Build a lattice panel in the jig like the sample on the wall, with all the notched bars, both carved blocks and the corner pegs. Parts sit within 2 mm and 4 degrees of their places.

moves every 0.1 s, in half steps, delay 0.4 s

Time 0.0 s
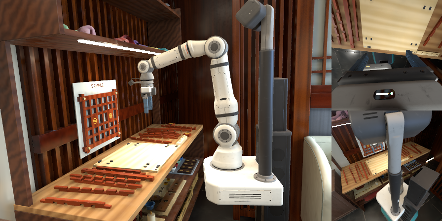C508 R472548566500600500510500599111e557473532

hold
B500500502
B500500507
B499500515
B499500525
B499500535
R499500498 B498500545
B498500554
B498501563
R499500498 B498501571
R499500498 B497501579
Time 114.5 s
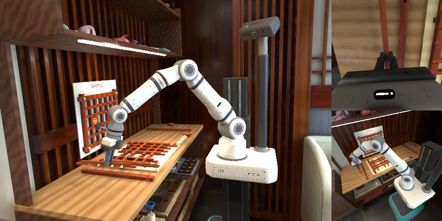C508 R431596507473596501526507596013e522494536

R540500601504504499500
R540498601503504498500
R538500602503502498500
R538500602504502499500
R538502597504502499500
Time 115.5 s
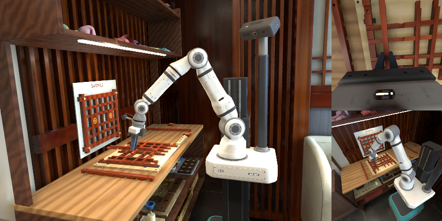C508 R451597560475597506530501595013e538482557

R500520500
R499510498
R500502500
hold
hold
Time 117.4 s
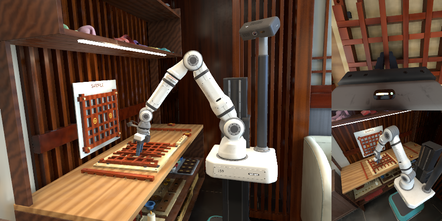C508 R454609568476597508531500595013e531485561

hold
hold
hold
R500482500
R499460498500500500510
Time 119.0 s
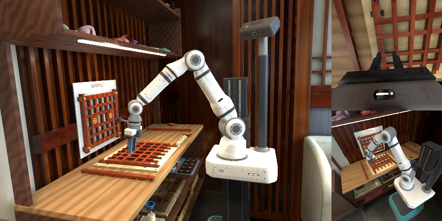C508 R447597540487599505532500595032e529487549

R482536433496502491500
R491542461
R496538486
R501522497
R501508502
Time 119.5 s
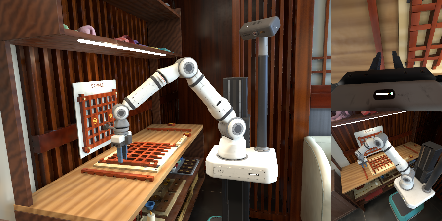C508 R441601515499600501533500594032e518497538

hold
hold
hold
R500514500
R500530500
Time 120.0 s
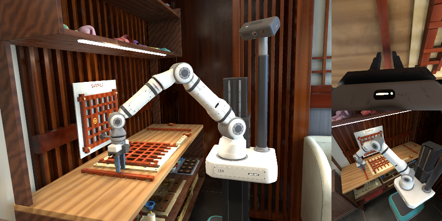C508 R440607511500600500534500594032e515500537

R501536502
R501532502
R501518502
hold
R500500500
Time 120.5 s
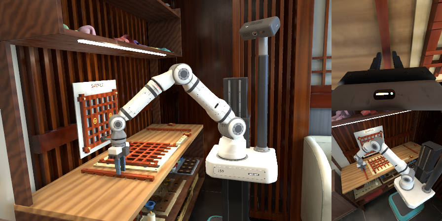C508 R440612511500600500534500594032e513501536

R500500500500500500468
hold
hold
R500500500
hold
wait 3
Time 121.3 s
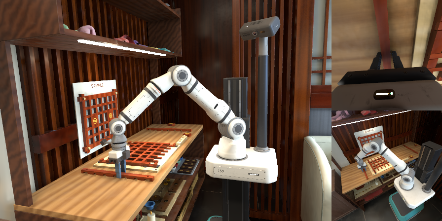C508 R440614512500600500534500594032e512502536

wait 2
R500478500
R501454502
R506426506498504501500
R512414514500512500500
R523430528500524500500
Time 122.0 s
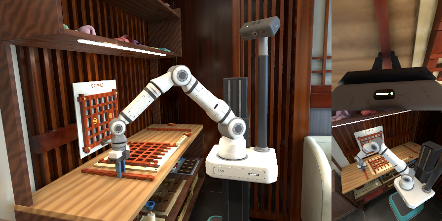C508 R440613512500600500534500594024e513502536

R534462540500532500500
R540486546500538500500
R540494546500538500500
R539498544500538500500
R540500546500538500500
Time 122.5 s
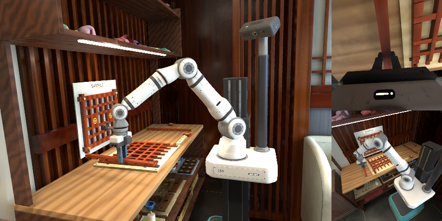C508 R445597517500600500548500588024e523493541

R540500546502538499500
R540498546502538499500
R539498544500538500500
R540498546500538500500
R540500546500538500500
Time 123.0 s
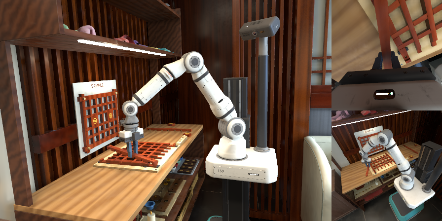C508 R455596529500600500575500566024e531486547

R540500546500538500500
R539498544500538500500
R540498546502538499500
R540500546502538499500
R540498546500538500500
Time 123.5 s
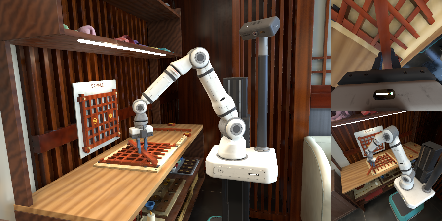C508 R465596541500600499593501536024e539481552

R539498544500538500500
R539500544500538500500
R539502544502536499500
R537506542502534499500
R533516536500532500500
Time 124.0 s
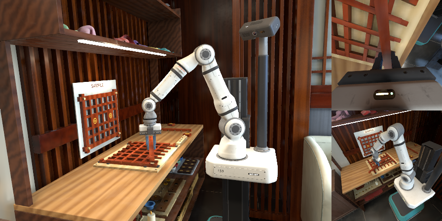C508 R476596553500600499600500501024e547478557

R527530530500526500500
R515536519502516499500
R506534508
R500522500500500500500
R500510500
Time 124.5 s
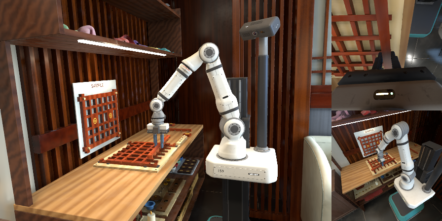C508 R485600563500600499596500471024e551477560

hold
R500500500
hold
hold
hold
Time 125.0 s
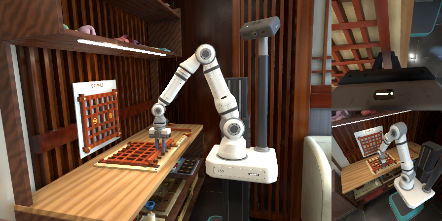C508 R485605564500600500595500469024e548478560

R500502500
R500504500
R500508500
R501510502
R501514502
R500516500
R500516500502500499500
R500516500
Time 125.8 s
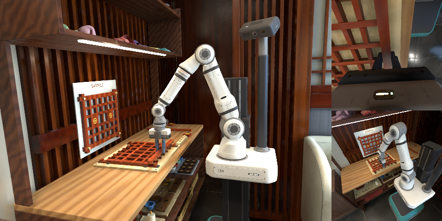C508 R485607564500600500595500469024e546478561

R500514500
R500512500498500501510
R500506500500500500509
hold
hold
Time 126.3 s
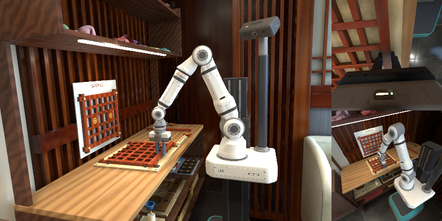C508 R485611564501600500595500469024e543480561

hold
hold
R500480500
R499460503
R503440519498494501500
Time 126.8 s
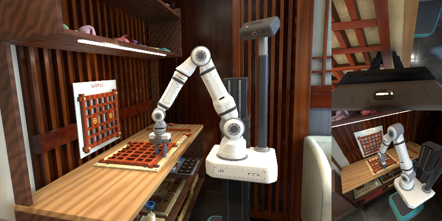C508 R485612564501600500595500469033e542480561

R506434542500488500500
R510448573500480500500
R511470596500474500500
R511490608500470500500
R512498609502470499500
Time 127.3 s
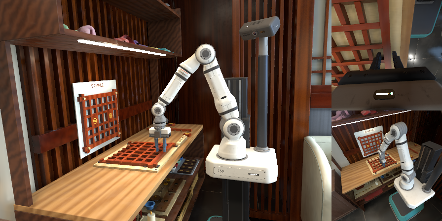C508 R486601569500600500596500473033e551477561

R512500609502468499500
R512500609500468500500
R513502611500470500500
R513502611503470501500
R513502611503468501500
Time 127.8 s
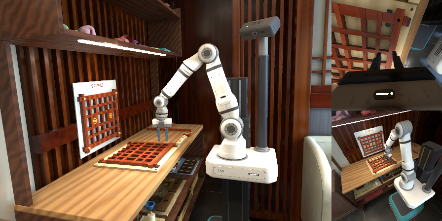C508 R489597595500600500600500499033e553477569

R512500609502468499500
R512500609502470499500
R511500610502470499500
R512500609500470500500
R512502609500470500500
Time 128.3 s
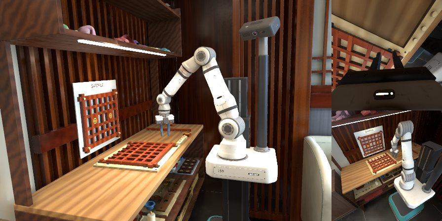C508 R492597624500600499596500527033e550480581

R512502609503470501500
R512500609503468501500
R512500609502468499500
R512500609500470500500
R514500608500470500500
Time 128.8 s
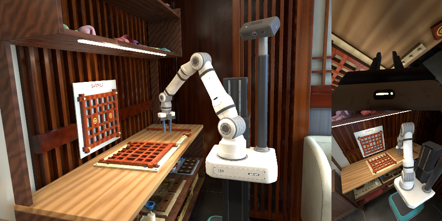C508 R495597653500600500585500552033e547486596

R514500608502470499500
R512500609503470501500
R512500609501470502500
R514500608500470500500
R511502608502470499500
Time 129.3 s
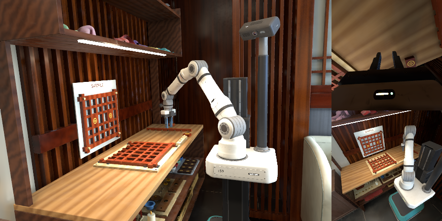C508 R498597682500600499567500574033e544497613

R512504605502470499500
R511508600501472502500
R511520589501476502500
R507534569503480501500
R503540541
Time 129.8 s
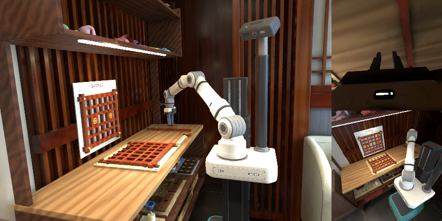C508 R501597710500600499544501590033e543515631

R500536514502496499500
R499522503
hold
hold
hold
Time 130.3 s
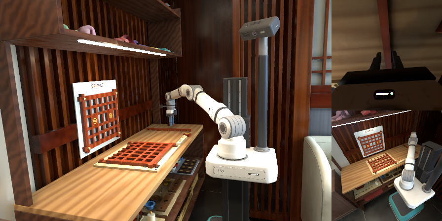C508 R503606725500600500531500595033e542534642

hold
R499514498
R499530498
R500538500
R500532500
R502518499
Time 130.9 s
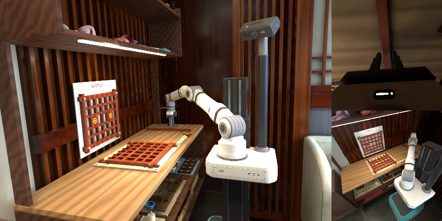C508 R503607725500600500531500595033e542534642

hold
hold
R500498500500500500468
hold
hold
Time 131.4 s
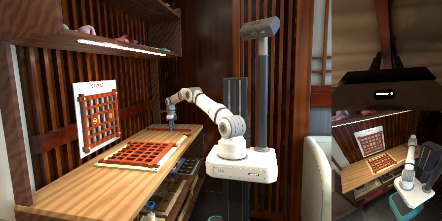C508 R503614725500600500531500595033e542536643

hold
hold
hold
hold
hold
